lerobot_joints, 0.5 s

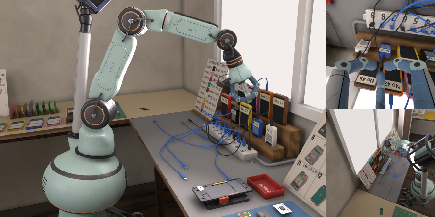R joints 28 10 90 7 50 -91, 495 -251 202, 32 -16 -93, 48 87 1, 17, tips 0 -17 133, 14 8 132, -14 8 133. Torso joints 177. Base. Camera -208 -1157 515, 34 89 -29, 93 -37 -4
{"j1.pos": 28.1, "j2.pos": 9.7, "j3.pos": 89.6, "j4.pos": 6.6, "j5.pos": 50.3, "j6.pos": -90.9, "grip.pos": 12, "thumb_x.pos": 0.0, "thumb_y.pos": -17.0, "thumb_z.pos": 133.2, "index_x.pos": 14.0, "index_y.pos": 8.0, "index_z.pos": 132.4, "middle_x.pos": -14.4, "middle_y.pos": 8.3, "middle_z.pos": 133.0, "t1.pos": 177.0, "forward.pos": 0.0, "left.pos": 0.0, "turn_left.pos": 0.0}

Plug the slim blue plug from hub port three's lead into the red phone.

{"j1.pos": 36.0, "j2.pos": -2.2, "j3.pos": 105.8, "j4.pos": 19.9, "j5.pos": 52.5, "j6.pos": -123.3, "grip.pos": 12, "thumb_x.pos": 0.0, "thumb_y.pos": -16.6, "thumb_z.pos": 132.4, "index_x.pos": 13.9, "index_y.pos": 8.0, "index_z.pos": 132.5, "middle_x.pos": -14.4, "middle_y.pos": 8.3, "middle_z.pos": 132.7, "t1.pos": 176.9, "forward.pos": 0.0, "left.pos": 0.0, "turn_left.pos": 0.0}
